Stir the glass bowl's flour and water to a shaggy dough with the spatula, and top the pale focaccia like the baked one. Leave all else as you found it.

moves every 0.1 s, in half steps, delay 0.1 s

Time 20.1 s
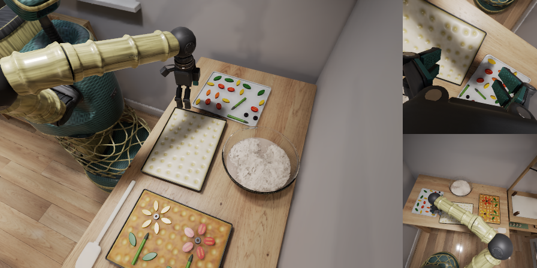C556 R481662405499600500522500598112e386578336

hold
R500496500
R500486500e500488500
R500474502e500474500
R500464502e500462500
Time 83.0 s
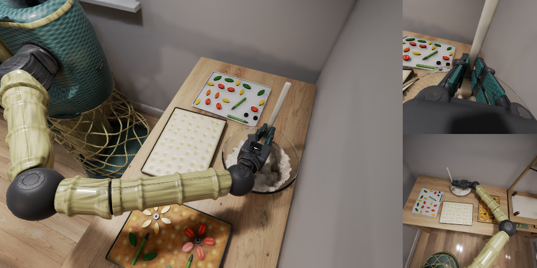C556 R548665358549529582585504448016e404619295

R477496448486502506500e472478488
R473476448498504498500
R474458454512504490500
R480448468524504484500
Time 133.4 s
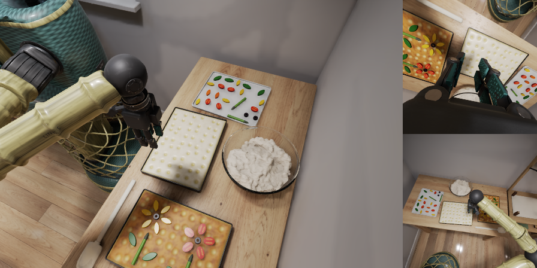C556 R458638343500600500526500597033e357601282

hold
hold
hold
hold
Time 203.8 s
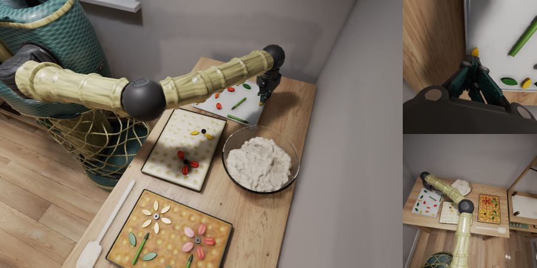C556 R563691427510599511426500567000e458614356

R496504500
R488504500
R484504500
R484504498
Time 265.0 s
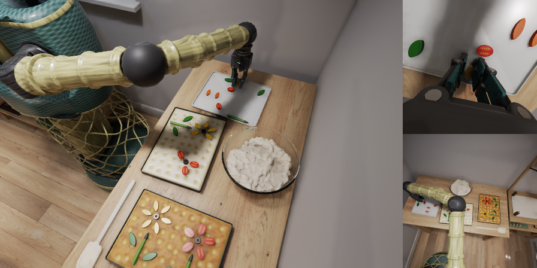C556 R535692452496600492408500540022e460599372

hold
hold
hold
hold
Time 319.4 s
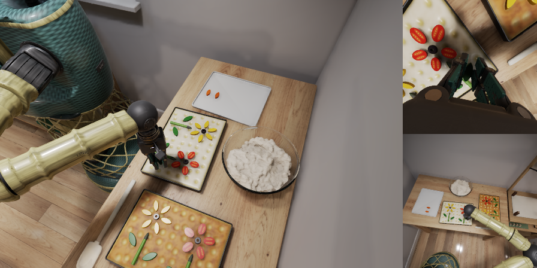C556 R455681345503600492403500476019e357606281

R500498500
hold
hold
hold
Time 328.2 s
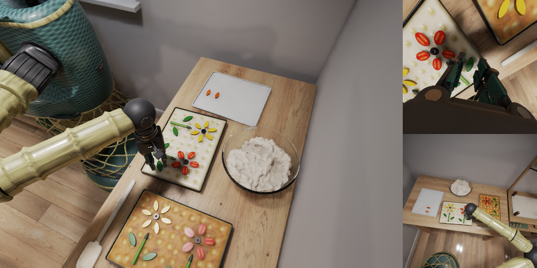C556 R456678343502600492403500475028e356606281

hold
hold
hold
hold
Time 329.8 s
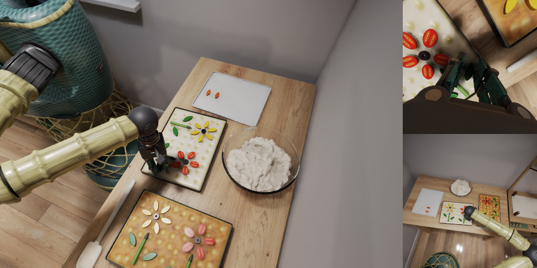C556 R456687342503599487403500475028e358607281

hold
hold
hold
R500500500500500500489
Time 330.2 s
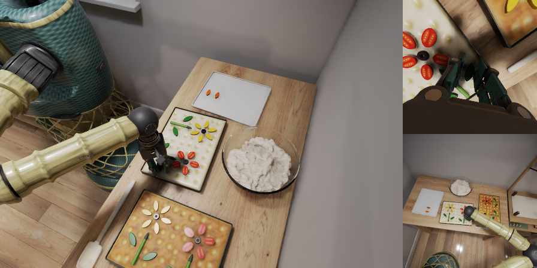C556 R456687343503599487403500475028e358607281

hold
hold
hold
hold
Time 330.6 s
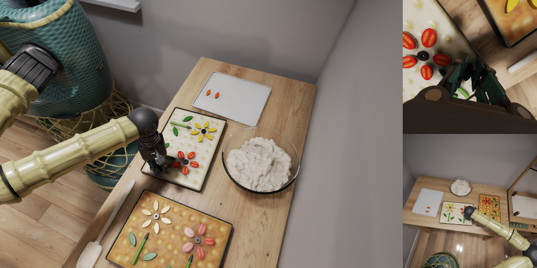C556 R456687342503599487403500475019e358607281

hold
R498496504
R496488508
R494490510
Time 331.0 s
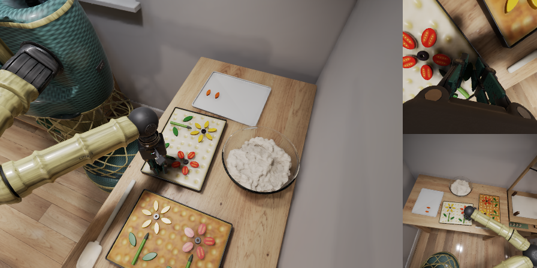C556 R455687343503599488403500475019e358607281

R496502510
R496510508
R498506504e500508498
hold
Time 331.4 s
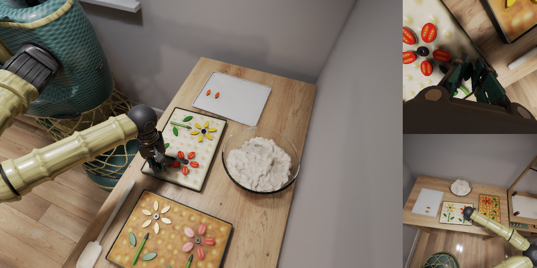C556 R454687344503599487403500475019e358606281

hold
hold
hold
R500500502500500500506
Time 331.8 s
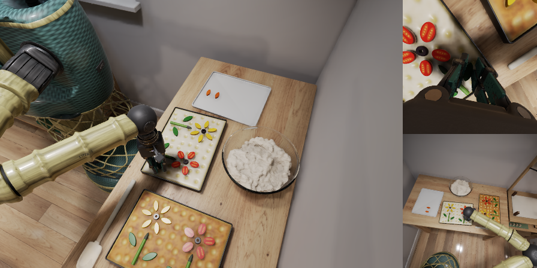C556 R454687344503599487403500475019e358607281

hold
hold
hold
R500492500
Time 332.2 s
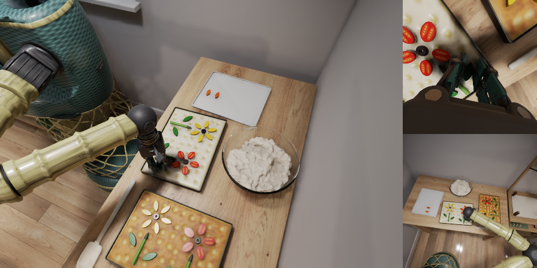C556 R454687345503599487403500475025e358607281

R500480500
R500464502
R500452502
R500452502
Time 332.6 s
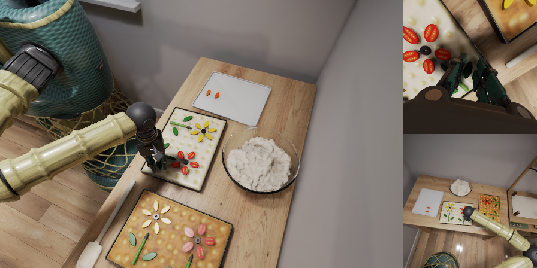C556 R454683344503599488403500475025e357606281

R500462502
R500476502
R500490500
hold
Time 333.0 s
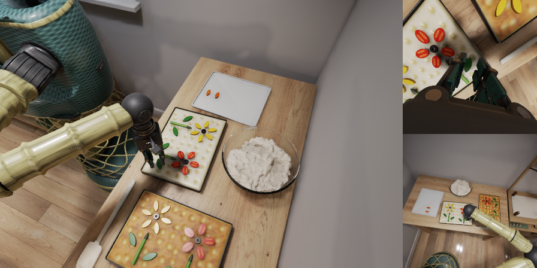C556 R454675345503599488403500475025e356603281

hold
hold
hold
R512488508500494500540
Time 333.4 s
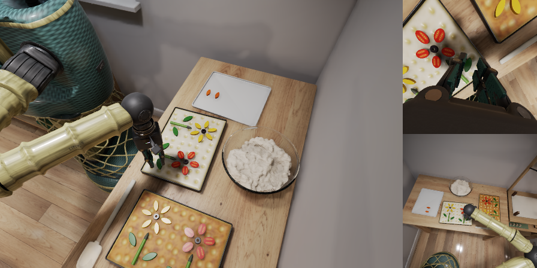C556 R454675344503599488403500475025e356603281

R526472516502486502540e526484508
R542454528504476504540
R552442535504468504540
R562432539506462504540
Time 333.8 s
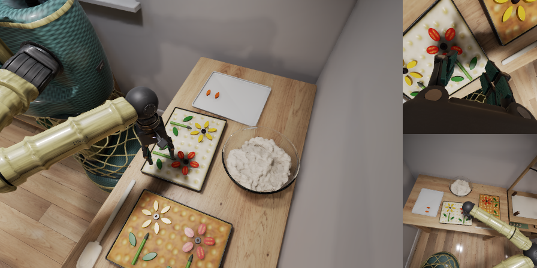C556 R461667348503599490407499462072e364597285

R570424543506460504532e566454531
R572422545506458504500e566458533
R570424545506458504500e564458535
R564428541506462502500e558464535
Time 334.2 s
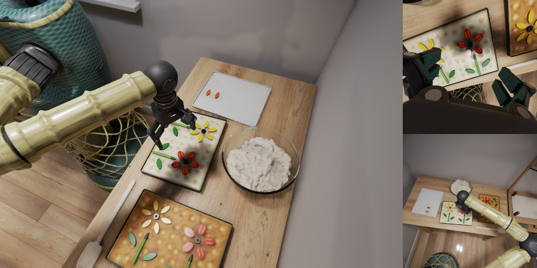C556 R474653357502600495421498439112e375589290

R556438535506468502500
R542454526504476502500
R528470516502484502500
R512486508502492500500
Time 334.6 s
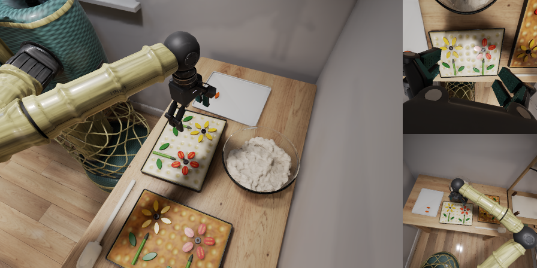C556 R488639365500600499440499420112e388581298

R504496502
hold
R500500502
hold
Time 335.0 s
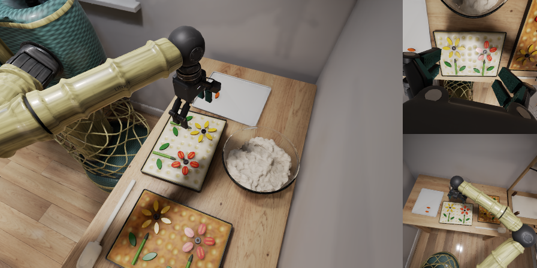C556 R489638365500600500441500419112e388581299

hold
hold
hold
hold
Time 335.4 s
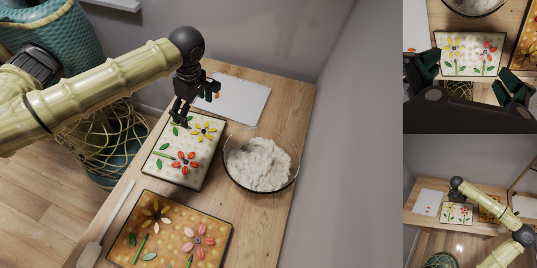C556 R489638365500600500441500419112e388581299

hold
hold
hold
hold
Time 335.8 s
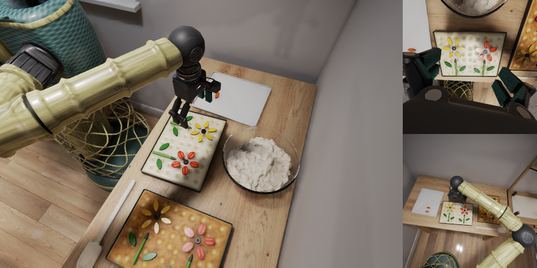C556 R489638365500600500441500419112e388581299

hold
hold
hold
hold
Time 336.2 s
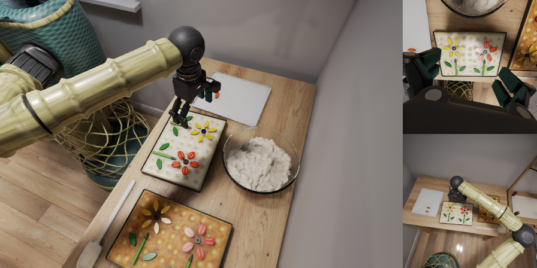C556 R489638365500600500441500419112e388581299

hold
hold
hold
hold
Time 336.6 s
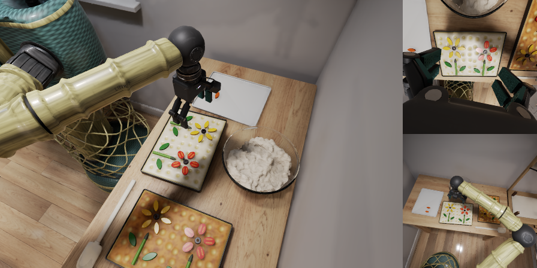C556 R489638365500600500441500419112e388581299

hold
hold
hold
hold
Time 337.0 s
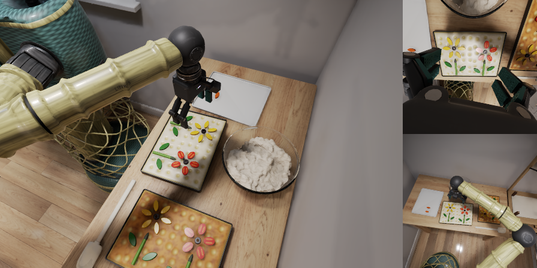C556 R489638365500600500441500419112e388581299

hold
hold
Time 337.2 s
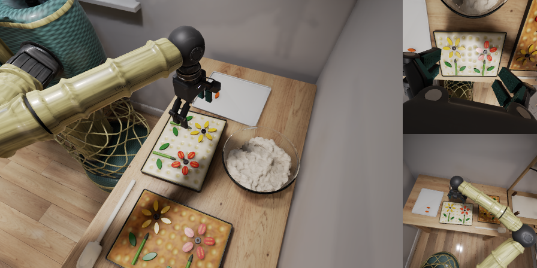C556 R489638365500600500441500419112e388581299

hold
hold
hold
hold
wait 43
done
